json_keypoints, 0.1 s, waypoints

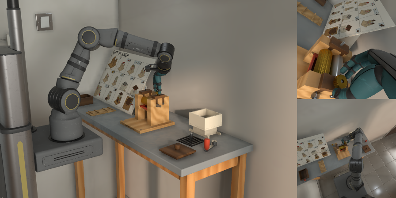R 472 -72 166, 1 -1 -100, 40 91 -1, 29, tips 12 19 104, 20 60 105, 6 60 105. Base. Camera -492 -1412 610, 54 79 -28, 83 -56 -1
{"arm": {"points": [471.4, -70.3, 285.9, 462.4, -94.1, 166.1, 482.3, -49.2, 165.7], "thumb": [12.3, 18.6, 104.3], "index": [20.3, 60.2, 104.9], "middle": [5.6, 60.4, 105.3]}, "base": [0.0, 0.0, 0.000]}

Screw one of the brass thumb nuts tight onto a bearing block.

{"arm": {"points": [471.5, -72.9, 283.4, 477.7, -94.8, 163.4, 464.5, -51.0, 163.5], "thumb": [12.2, 21.6, 104.4], "index": [20.3, 57.2, 104.9], "middle": [5.6, 57.4, 105.4]}, "base": [0.7, -0.8, 0.000]}
